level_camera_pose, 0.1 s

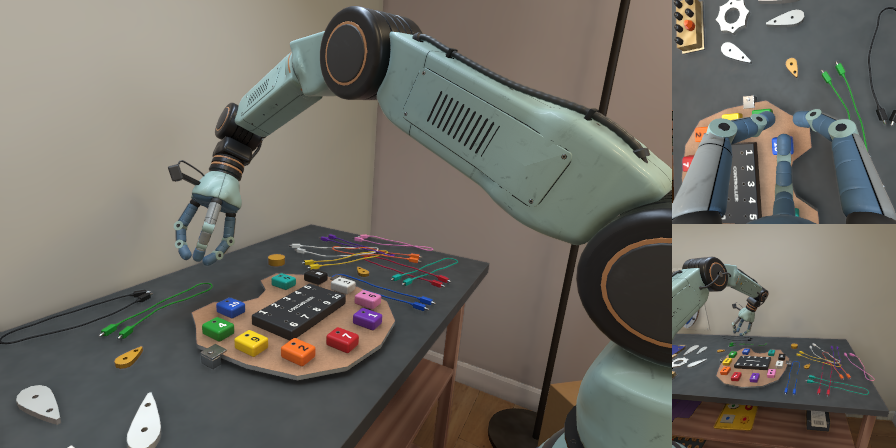R -233 242 641, -21 84 -50, -37 40 84, 25, tips 0 -20 146, 18 10 147, -18 10 146. Base. Camera 1143, 1 27 96, 100 -3 0
R442560410479584450463540584025t500500500i500500500m500500500 B500500500

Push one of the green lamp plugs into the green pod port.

R437563410476582448477547585025m500501500
